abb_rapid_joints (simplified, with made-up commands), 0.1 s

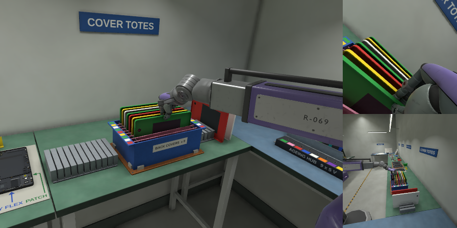R joints -13 85 82 -34 -40 36, 753 103 173, 24 -15 -96, 96 -11 26, 0, tips 14 40 121, 23 52 120, 6 53 122, -8 28 64, -17 31 57. Torso joints 691. Base. Camera 51 597 539, 74 -55 -38, -57 -82 9
MoveAbsJ [-13.3,84.6,82.4,-33.6,-40.3,35.8], v10, fine, tool0;
g_MoveTo 0.0;
Set_thumb [14.2,40.3,121.2];
Set_index [23.5,52.4,120.5];
Set_middle [6.2,53.3,122.4];
Set_ring [-7.8,28.5,64.4];
Set_little [-16.9,30.9,56.6];
Set_torso [691.0];
Set_base [0.0,0.0,0.0];

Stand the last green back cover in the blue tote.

MoveAbsJ [-13.3,84.3,83.0,-33.7,-40.1,36.0], v30, fine, tool0;
Set_thumb [15.2,50.3,118.2];
Set_index [22.5,48.3,119.5];
Set_middle [5.6,45.7,118.5];
Set_ring [-8.1,28.6,63.7];
Set_little [-16.4,31.0,57.3];
Set_base [0.0,-0.2,0.0];
